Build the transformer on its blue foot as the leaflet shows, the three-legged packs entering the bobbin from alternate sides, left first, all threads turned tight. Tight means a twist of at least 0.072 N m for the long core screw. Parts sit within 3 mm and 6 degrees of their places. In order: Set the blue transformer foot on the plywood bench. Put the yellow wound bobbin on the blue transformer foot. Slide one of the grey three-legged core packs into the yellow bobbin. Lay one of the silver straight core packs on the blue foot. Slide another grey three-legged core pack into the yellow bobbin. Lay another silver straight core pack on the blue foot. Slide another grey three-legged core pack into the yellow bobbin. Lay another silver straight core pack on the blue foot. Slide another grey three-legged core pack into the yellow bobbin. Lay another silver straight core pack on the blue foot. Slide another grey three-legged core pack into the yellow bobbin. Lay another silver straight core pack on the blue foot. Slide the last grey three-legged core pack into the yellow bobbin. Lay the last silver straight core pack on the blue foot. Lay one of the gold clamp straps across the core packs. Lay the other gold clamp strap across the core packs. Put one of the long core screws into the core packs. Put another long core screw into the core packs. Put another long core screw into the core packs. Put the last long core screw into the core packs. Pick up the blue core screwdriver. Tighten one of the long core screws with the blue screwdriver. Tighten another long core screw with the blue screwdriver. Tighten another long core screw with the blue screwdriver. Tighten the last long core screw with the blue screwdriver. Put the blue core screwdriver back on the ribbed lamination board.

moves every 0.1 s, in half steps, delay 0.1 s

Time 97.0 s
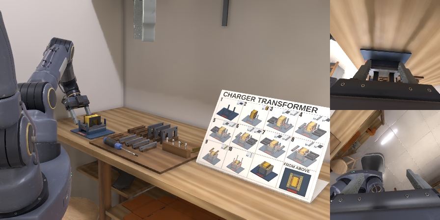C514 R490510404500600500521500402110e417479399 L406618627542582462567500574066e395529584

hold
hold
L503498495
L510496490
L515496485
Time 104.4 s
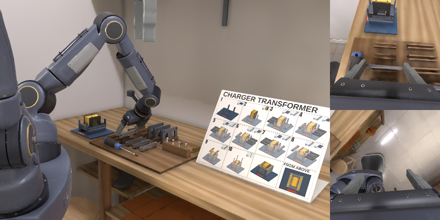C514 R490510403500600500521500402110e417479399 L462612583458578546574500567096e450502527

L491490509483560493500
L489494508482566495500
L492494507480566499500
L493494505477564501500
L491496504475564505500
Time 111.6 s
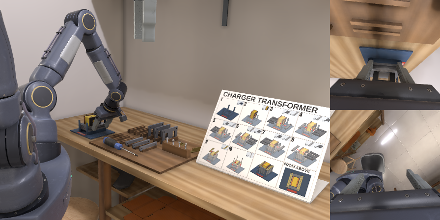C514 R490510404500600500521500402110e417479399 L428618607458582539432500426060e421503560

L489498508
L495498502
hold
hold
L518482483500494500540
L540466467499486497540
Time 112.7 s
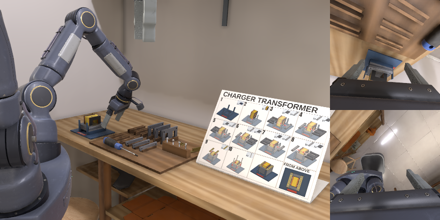C514 R490510404500600500521500402110e417479399 L445610599459590516472504404110e423502558

L561478478501438473500
L557480483505440473500
L558482485508440472500
L556484489511442472500
L550484491512442473500
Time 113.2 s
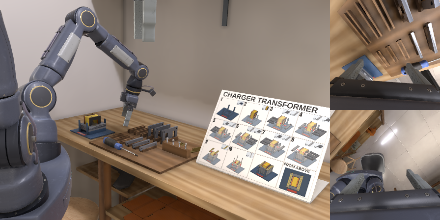C514 R490510404500600500521500402110e417479399 L461605594478598503529509405110e422501557

L548484494515440472500
L548486496517442473500
L544490498519442474500
L542492502519442476500
L539492503523440478500
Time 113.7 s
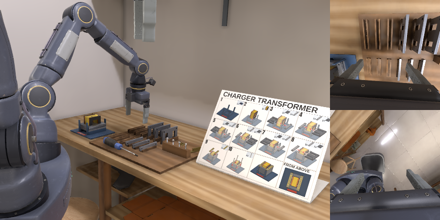C514 R490510404500600500521500402110e417479399 L473602594498599512576509435110e422497552

L539494503525440479500
L537494504525440484500
L536496505524438485500e541502470
L533496506524440488500
L531498505527438492500
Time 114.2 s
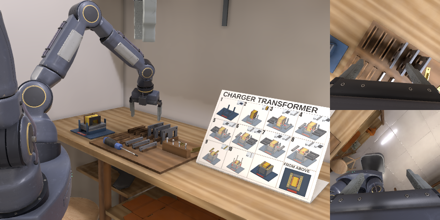C514 R490510404500600500521500402110e417479399 L484601595500594534599505487110e432497543

L530498503527438496500
L530500503526436498500
L529500502524438502500
L528502499523438503500
L528502494521440507500
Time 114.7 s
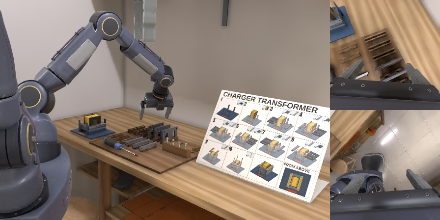C514 R490510404500600500521500402110e417479399 L492602596475584548590501544110e453507532

L526502494518442509500
L523502492513452509500
L515502492508468506500
L507500495504484505500
hold
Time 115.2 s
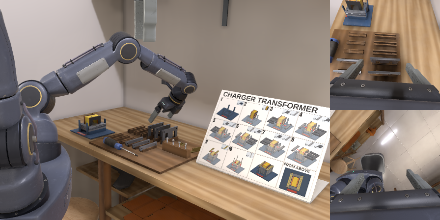C514 R490510404500600500521500402110e417479399 L498602594453577543568500574110e466523531

hold
L497498501500500500500
hold
hold
L487520511
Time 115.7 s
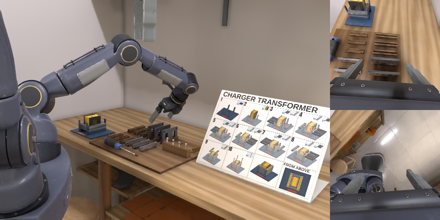C514 R490510403500600500521500402110e417479399 L497602594452577543567501574110e466523531

L474538523
L469542524
L477530517501500498500
L485518510
hold
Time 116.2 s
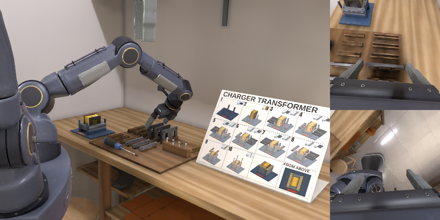C514 R490510404500600500521500402110e417479399 L492611599452577543567500574110e466525534

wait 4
L499498497
hold
hold
hold
L498498499500500500460
L498498499500500500460
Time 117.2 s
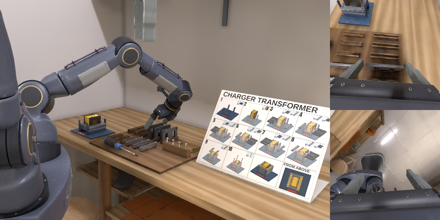C514 R490510404500600500521500402110e417479399 L492611599452577543567500574110e466525534

L498498499500500500460
L498498499500500500460
L498498499500500500460
L498498499500500500490
L498498499500500500490
L498498499500500500490
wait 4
L498474499
L498450499
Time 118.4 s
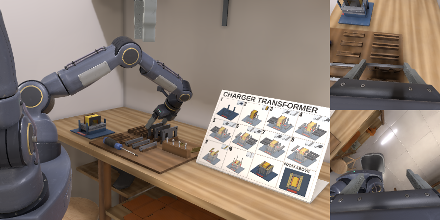C514 R490510404500600500521500402110e417479399 L492611599452577543567500574096e466525533

L497434501500502500500
L494436499498508499500
L486456501496524495500
L478482504490542493500e446432503
L471496503485554494500
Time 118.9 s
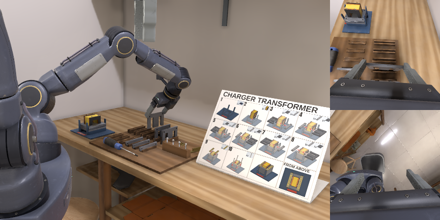C514 R490510404500600500521500402110e417479399 L490598600460579547576500565096e457511532

L470498500480560494500
L470502497477564497500
L470502497475562500500
L468504496474564502500
L467504494475562505500
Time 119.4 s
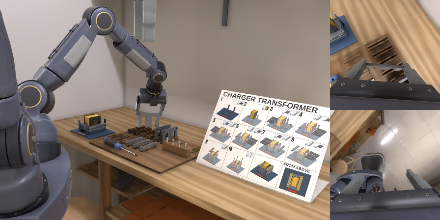C514 R490510404500600500521500402110e417479399 L483598600489589544599506514096e437497540

L465504493472562510500
L464504490471562512500
L463506489472560514500
L460506490473560517500
L460506490474560520500
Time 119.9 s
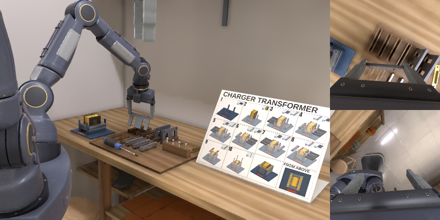C514 R490510404500600500521500402110e417479399 L474601598499597523589512456096e423496549

L460506490474558520500
L457506491474560523500
L456506493478560524500
L455506492480560525500
L452506492481560526500
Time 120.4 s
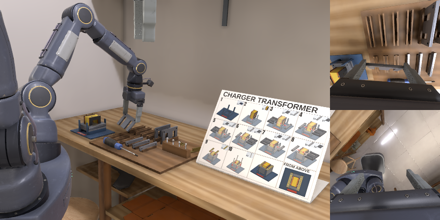C514 R490510404500600500521500402110e417479399 L463603596486599504550511414096e421499555

L452506497485560528500
L451508499488560527500
L454508498490560527500
L451508499492562528500
L453508502497564528500
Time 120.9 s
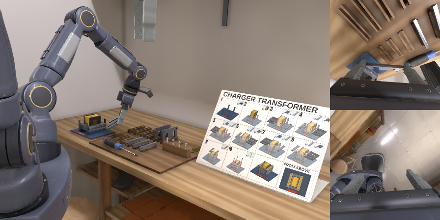C514 R490510404500600500521500402110e417479399 L451606596464593507495505400096e423501557

L452510504500564525500
L457512504504562522500
L461512504506560519500
L470508505506548514500
L481504501506534510500e495496497
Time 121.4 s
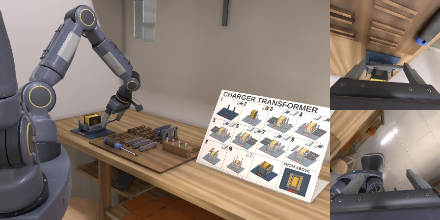C514 R490510404500600500521500402110e417479399 L440609597456584532441500419096e422499554

L489502499503516506500
hold
hold
hold
L491500504502506501500
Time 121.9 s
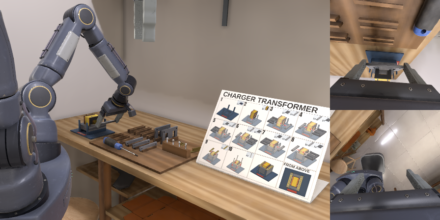C514 R490510404500600500521500402110e417479399 L438610597457582538433499426096e422499555

L484502509503512499500
L481504510
L484502509
L488502505
L494500499
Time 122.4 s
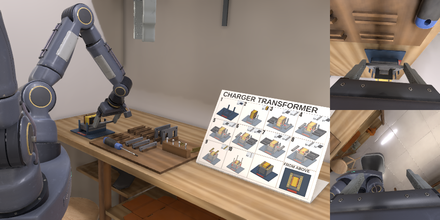C514 R490510404500600500521500402110e417479399 L435612600460582541429500429096e420498555

L495500502500496500500
L494502506500492500500
L495508504502492501500
L500512500502496501500
L502516496
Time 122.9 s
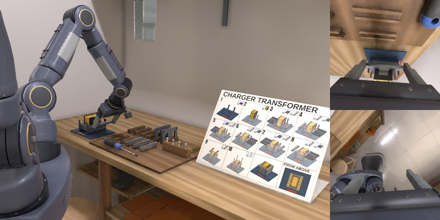C514 R490510404500600500521500402110e417479399 L434613601457581540432500426096e422500556

L501516498
L499512497
L498508499
L494504503
L488500510
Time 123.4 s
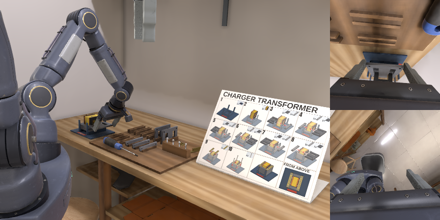C514 R490510404500600500521500402110e417479399 L434616601457581540432500426096e424502557

L480500516
L474500520
L472498523
L472498523
L476500519
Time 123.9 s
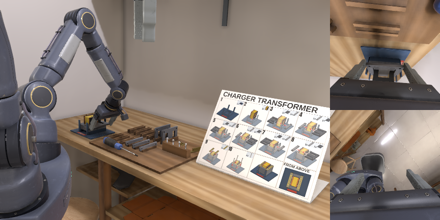C514 R490510404500600500521500402110e417479399 L428616607457582539432500426096e421502558

L484500512
hold
L496500503
hold
hold
L498500499500500500510
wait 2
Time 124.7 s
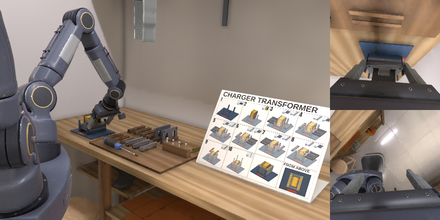C514 R490510404500600500521500402110e417479399 L426616608457582539432500426096e420502559

hold
hold
L498498499
L506498492
L520496479
L522496476
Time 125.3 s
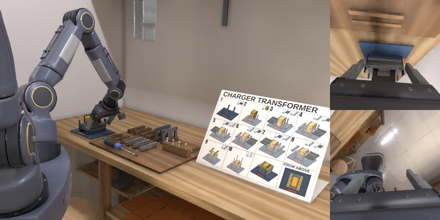C514 R490510404500600500521500402110e417479399 L427616608457582539433500426106e421502558

L512498486
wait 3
L498498499500500500460
L498498499500500500460
L499498497501500498460
hold
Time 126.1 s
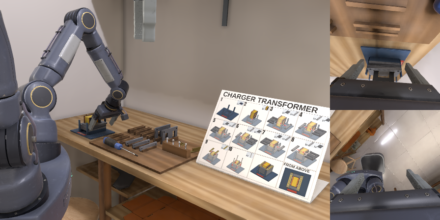C514 R490510404500600500521500402110e417479399 L430616605457582539432500426106e422501558

hold
L498500499500500500465
hold
L498498499
hold
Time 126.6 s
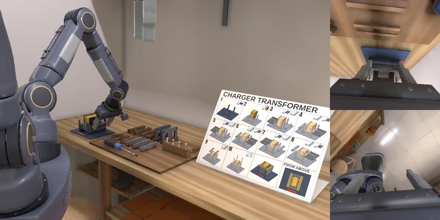C514 R490510404500600500521500402110e417479399 L430616605458582539432501426066e422501558

hold
hold
hold
L496500503
L489502508
L484502512
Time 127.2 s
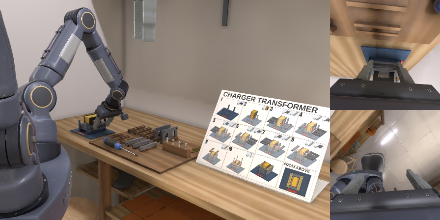C514 R490510404500600500521500402110e417479399 L429617606458582539433500426060e421502558

L484500512
L488498510
hold
hold
hold
